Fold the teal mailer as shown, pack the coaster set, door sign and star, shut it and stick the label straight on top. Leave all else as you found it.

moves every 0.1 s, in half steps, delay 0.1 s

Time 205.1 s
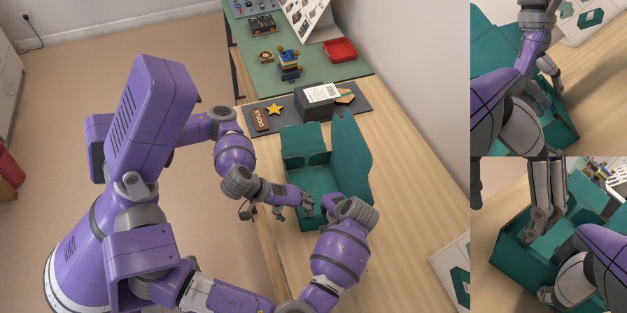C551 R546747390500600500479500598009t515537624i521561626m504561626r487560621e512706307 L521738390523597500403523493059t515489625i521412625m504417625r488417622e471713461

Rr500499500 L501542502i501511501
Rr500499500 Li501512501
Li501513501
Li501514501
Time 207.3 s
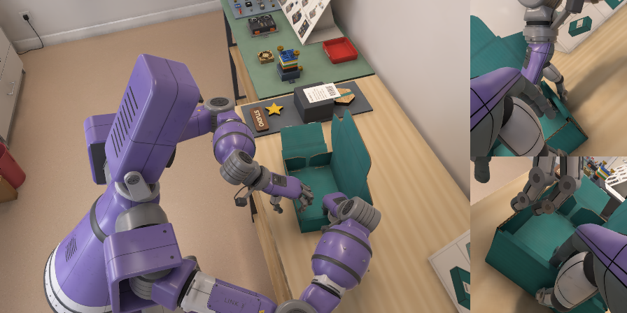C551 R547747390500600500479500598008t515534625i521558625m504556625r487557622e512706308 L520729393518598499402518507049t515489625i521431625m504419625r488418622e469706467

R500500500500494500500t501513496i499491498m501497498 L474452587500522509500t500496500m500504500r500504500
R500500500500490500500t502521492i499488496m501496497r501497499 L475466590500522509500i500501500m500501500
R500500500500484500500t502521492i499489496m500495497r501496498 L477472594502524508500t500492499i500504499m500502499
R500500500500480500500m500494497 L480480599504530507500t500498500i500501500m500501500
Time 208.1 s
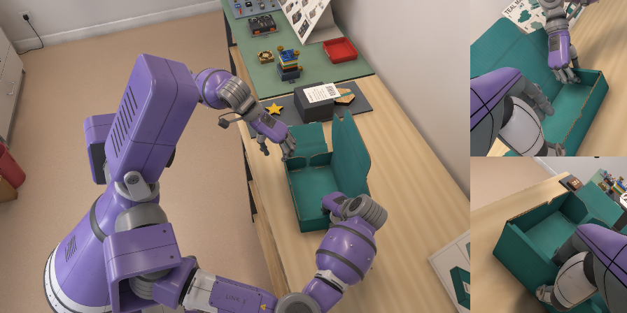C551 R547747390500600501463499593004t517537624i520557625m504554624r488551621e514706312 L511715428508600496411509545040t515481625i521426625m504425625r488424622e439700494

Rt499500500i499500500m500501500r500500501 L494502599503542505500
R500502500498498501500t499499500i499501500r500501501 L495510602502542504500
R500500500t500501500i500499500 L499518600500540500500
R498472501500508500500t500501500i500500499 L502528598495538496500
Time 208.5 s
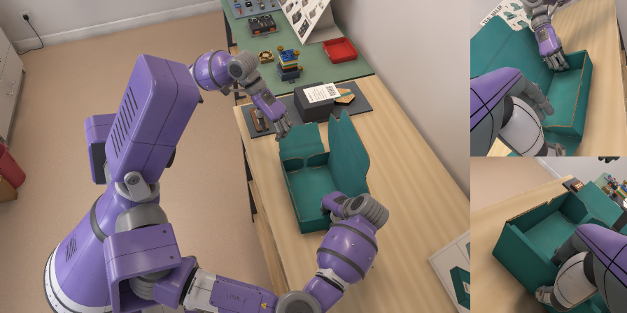C551 R547747390500600501459499591007t517535624i520559626m504555625r488551621e514706313 L509715452503600496431505572041t515481625i521425625m504425625r488424622e431700497

R499430503499524498500t500500499i500501499m500502500r500502500e500464479 L507536598493536495500
R493416513499536498500t499493499i500508499m500508500r500507499 L507540594493536495500
R486434525500544500500t498485499i500514500m500516500r499521501 L509540593494536494500
R482466539501552502500t498480500i500516500r500523500 L508532570495526496500
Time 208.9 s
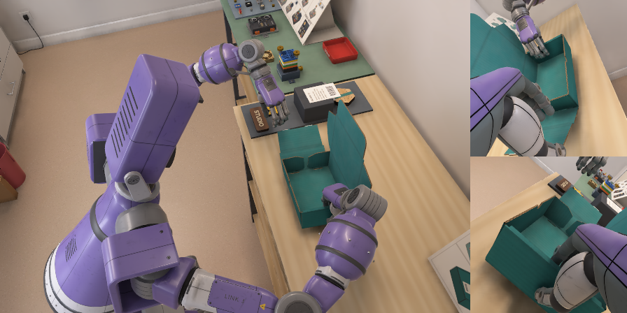C551 R547735391501600500473500596012t517533624i520561625m504558624r488555621e514701310 L510722473504599490452511587041t515481625i521425625m504425625r488424622e432703496

R481488549501558502500t499482501i500516501m500515501r500521500 L505516531499512498500
R478500552500564500500t500487501i500514501m500516501r501512500 L501504506
R478504548502566499500r500509500
R482532539503554501500i500504500e503500510
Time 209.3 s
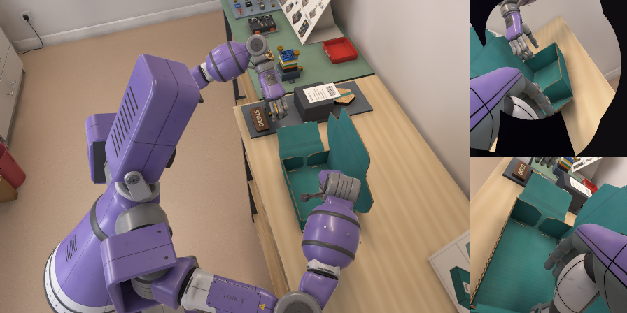C551 R543731400500600499514501599054t515511624i521582626m504578625r488581622e514698309 L511726482505599486464515592041t515481625i521425625m504425625r488424622e436704494

R489568526501534502500
R495586512500516500500
R497584504500508500500r500501500
R498566501500504500500
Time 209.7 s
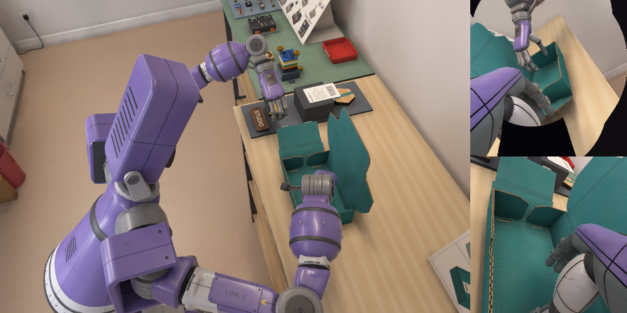C551 R540740406500600500540500592063t515508625i521586626m504585626r487585622e514701311 L511726482505599487464514592041t515481625i521425625m504425625r488424622e436704494

R500550500500502500500
R500532500
Rm500501500
hold
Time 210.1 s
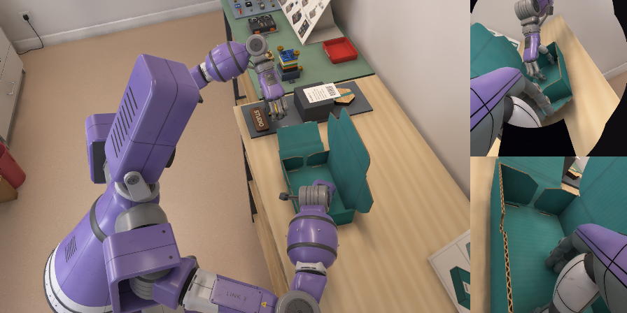C551 R540752406501600501542499591062t515508624i521585626m504584625r487586622e513707311 L511726482505599487464514592041t515481625i521425625m504425625r488424622e436704494

hold
Rm500502500
Ri501501499
hold
L500500500 B500501499
R499512498500498500500 L496500500500498500500 B500503496
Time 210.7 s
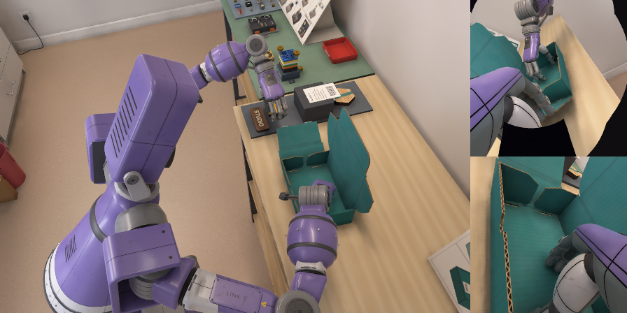C551 R540752406501600500543500591063t515508624i521585625m504586625r487586622e513706311 L511726482505599487464514592041t515481625i521425625m504425625r488424622e436704495

R497512499t500501500i499500501m500501501 L491500500500496500500 B501506493
R496512500500496500500 L487502498500496500500 B502508490
R496514500500494500500 L486502499500496500500 B503510488
R496514500499494503500 L483500498500494500500 B503511486
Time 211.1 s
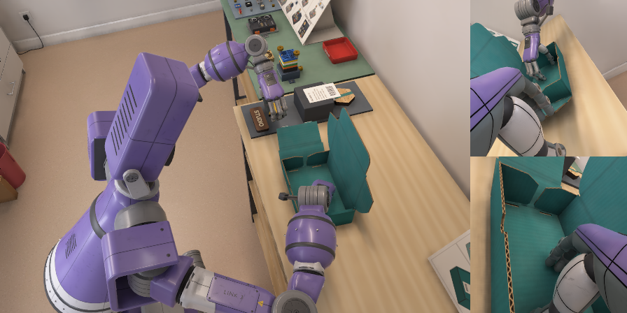C551 R540752406501600500543499590063t515508624i521586626m504586625r487586622e512707312 L511726482505599487463514592041t515481625i521425625m504425625r488424622e435704497

R496514500499494503500 L480500497498494501500 B503513485
R496514500498494501500 L480502497498494501500e465496512 B504514484
R494514501498492501500 L478502496500492500500 B504515482
R494514501498492501500i500500499 L478500496500492500500 B504515481
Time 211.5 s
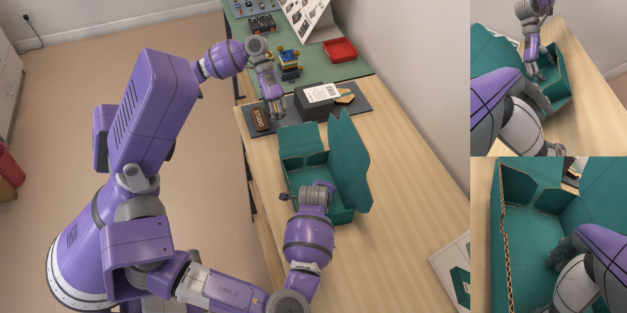C551 R540752406501600500543499590063t515508624i521585626m504586625r487586622e509707313 L511726482505599487463514592041t515481625i521425625m504425625r488424622e434704503

R494514501498492501500 L477500494500492500500 B504515481
R494514501498492501500m500500501 L475500495500492500500 B504515481
R496514500498492501500 L478502496498494501500 B504515482
R495514498498492501500i500500501 L479500495498494501500 B504515483
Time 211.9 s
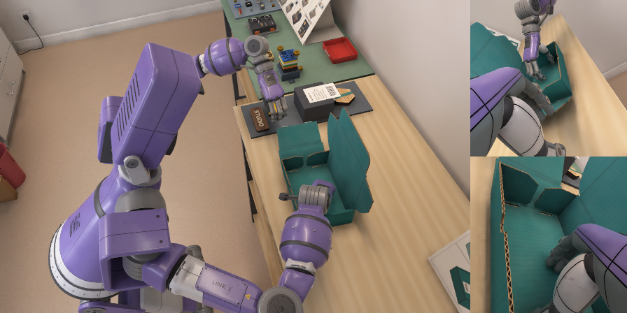C551 R540752406501600500542499591063t515508624i521585625m504586625r487586622e505707314 L511726481505599487463514592041t515481625i521425625m504425625r488424622e433704511

R495514498499494503500 L480502497500494500500 B504513485
R495514498499496503500 L483500498500494500500 B503511486
R496514497499496503500 L486500496500496500500 B502510488
R496514497498496501500 L489500497500496500500 B502508490
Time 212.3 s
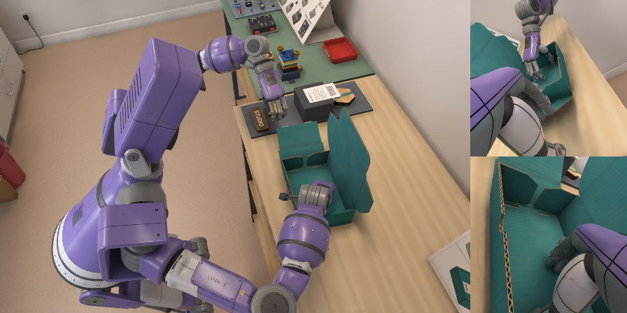C551 R540752406501600501543499590063t515507624i521586626m504585625r487586622e502707315 L511726482505599487463514592041t515481625i521425625m504425625r488424622e433703517

R496514497498496501500 L490500498 B502506493
B501504495
Rm500501500
Ri500500499
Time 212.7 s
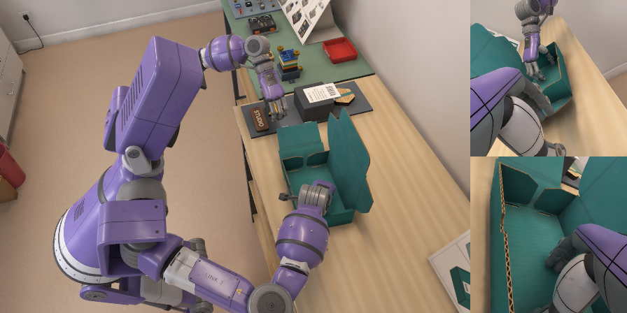C551 R540752406501600501543499590063t515508624i521586626m504586625r487586622e500707316 L511726482505599487464514592041t515481625i521425625m504425625r488424622e434702520

hold
Rt500501501
hold
hold
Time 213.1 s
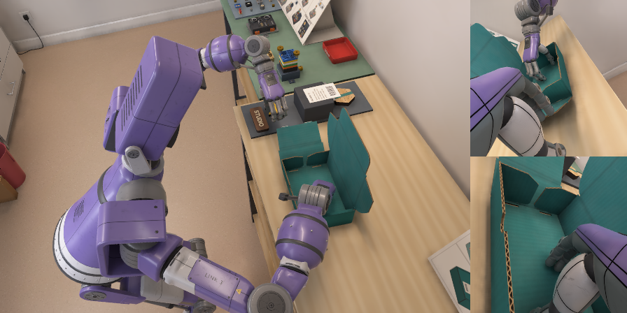C551 R540752406501600500543499590063t515508624i521585625m504586625r487586622e500707316 L511726481505599487464514592041t515481625i521425625m504425625r488424622e434702520

R501514497m500499500
Ri500500501
hold
Rm500499501
Rt500501500i500498500
R500504500t500506500i500496500m500498500
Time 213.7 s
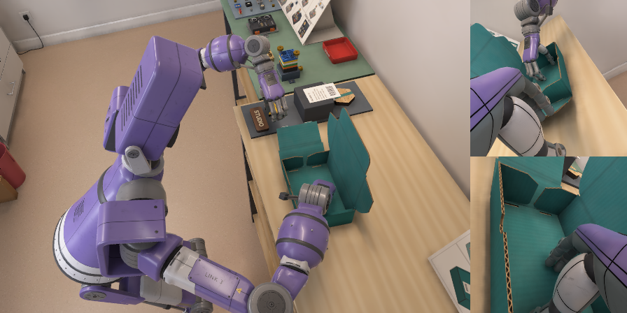C551 R540752406501600500543500590063t515508625i521585626m504586625r487586622e500707316 L511726482505599487464514592041t515481625i521425625m504425625r488424622e434702520

R500510500t500511499i500493499m500497499 L502502504
R498514501 L503502505
Rt500507499i500499500m500499500
Rt500504500i500502501
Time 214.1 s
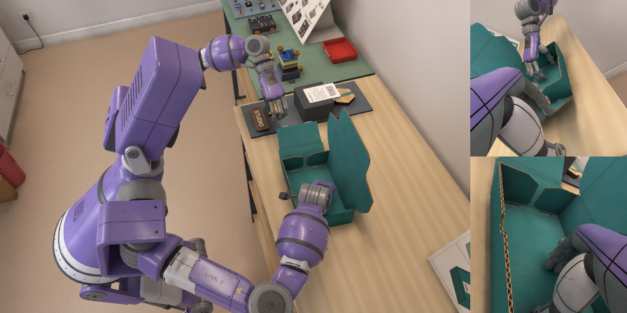C551 R540752406501600500543500590056t514511624i521579625m504583625r487586622e500707316 L511726482505599487464514592041t515481625i521425625m504425625r488424622e434702520

Rt501502500i500503501m500501501
Rt501500500i500505500m500502500
hold
Rt501499500
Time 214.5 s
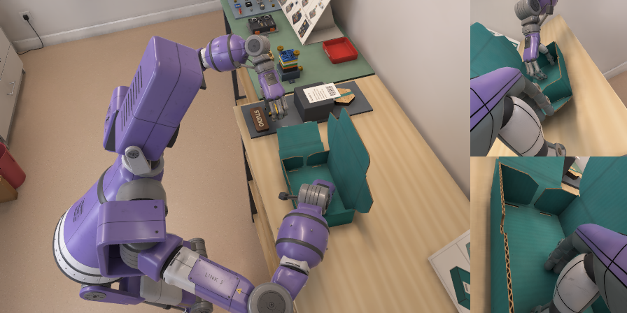C551 R540752407501600500543499590055t514512624i521579625m504583625r487586622e500707316 L511726482505599487464514592041t515481625i521425625m504425625r488424622e434702520

Rt501499500i500503500 L503502501
hold
Rt501498500i500503500
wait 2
Ri500503501 L536506513500510500500
L567512523500520500500
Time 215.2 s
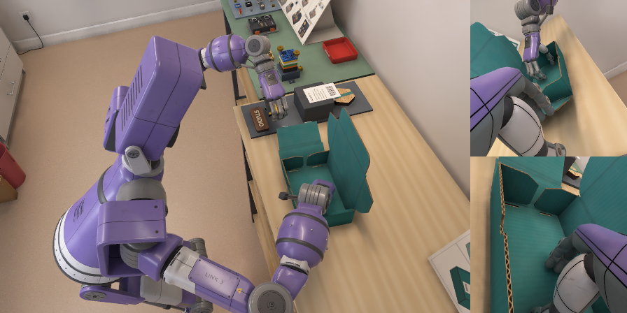C551 R540752407501600500543500590058t514511624i521582625m504584625r487586622e500707316 L511726482505599487464514592041t515481625i521425625m504425625r488424622e434702520

L575522521501524502500
L564528514505520502500
L545538503510514502500
L527540488512504501500t500503500i500497500m500497500r500498500
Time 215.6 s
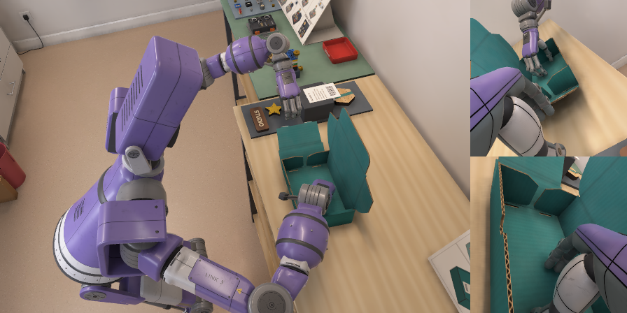C551 R540752407501600501543499590058t515510624i521581626m504585625r487586622e500707316 L525730486502599487478513597041t515481625i521425625m504425625r488424622e452705513

L520518460504500500500t500506500i500495500m500495500r500495500
L516488437493500499500t500502500i500498500m500498500r500498500
L513476434490500498500t500506500i500495500m500493500r500494500e514498492
L510478442487500498500t500502500i500498500m500496500r500498500
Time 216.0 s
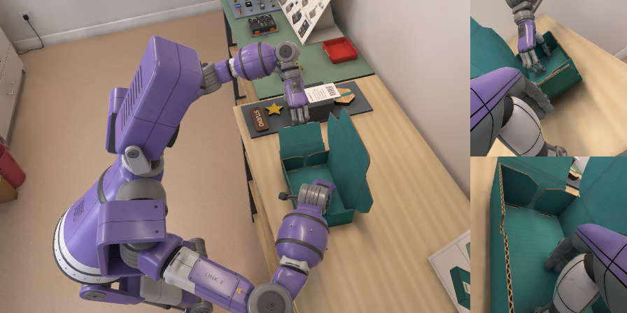C551 R540752407501600501543499590058t515510624i520581626m504585625r487586622e500707316 L529733479502599489480511597048t515485625i521422625m504422625r488421622e457707509

L510484447479500495500t500506500i500494500m500491500r500494500
L510492442472500494500t500502500i500498500m500495500r500499500
L512504437467500493500t500506500i500494500m500491500r500494500
L514514436464500492500t500503500i500497500m500495500r500497500
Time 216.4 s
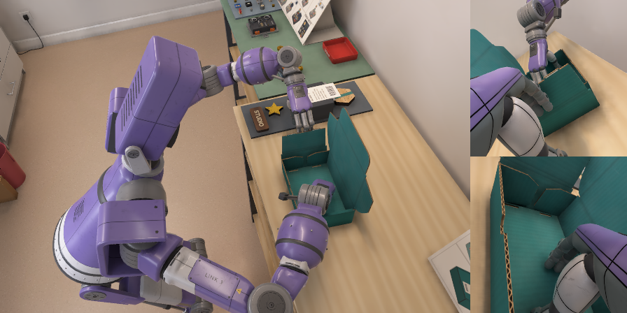C551 R540752407501600501543499590058t515510624i520581626m504585625r487586622e500707316 L531730466505597476480525595059t515490625i521417625m504414625r488416622e458710508

L516524432461500491500t500505500i500495500m500493500r500495500
L517528434464500492500t500501500i500499500m500498500r500499500
L520526444472500494500e507538476
L523522454482500496500t500498500i500503500m500501500r500503500
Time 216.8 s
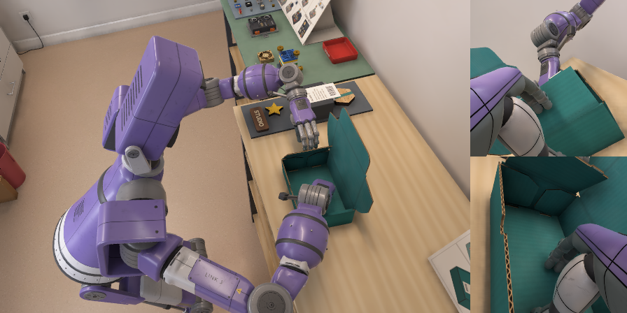C551 R540752407501600501543499590058t515510624i520581626m504585625r487586622e500707316 L534733451510587451483550585067t515494625i521414625m504410625r488411622e458720504

L519516463t500497500m500504500r500504500
L510510472500500500500t500497500m500505500
L505504484t500501500m500501500
L502502495503500501500t500496500i500502500m500501500
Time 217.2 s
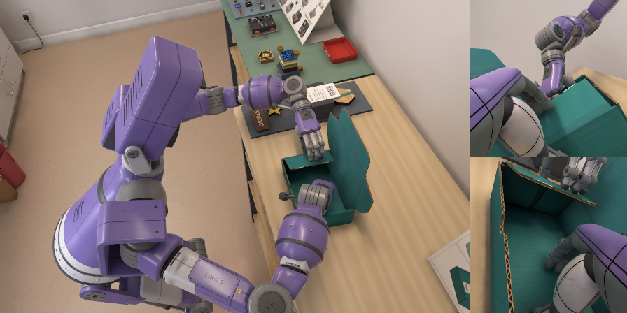C551 R540752407501600501543499590058t515510624i520581626m504585625r487586622e500707316 L538736443512582444484557580062t515491625i521417625m504413625r488415622e461724500

Lt500491499i500505500m500501500
Lt501487499i500507500m500503500
L502502499503500501500t500502500i500502500r500503500
L502504495515500503500t500498500i500501500m500501500r500506500
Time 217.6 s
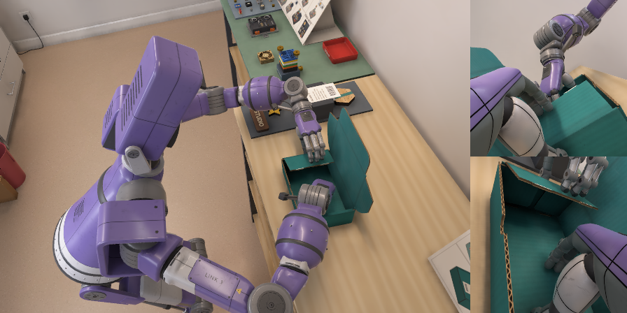C551 R540752407501600501543499590058t515510624i520581626m504585625r487586622e500707316 L538736442511583445483556581055t515487624i521418625m504415625r488416622e461723500

L504506491531500506500t500493500i500503500m500501500
L504510491538500507500
L503512494539500509500t501492499i500504500m500502500r500502500
L503514496538500507500m500502500r500502500
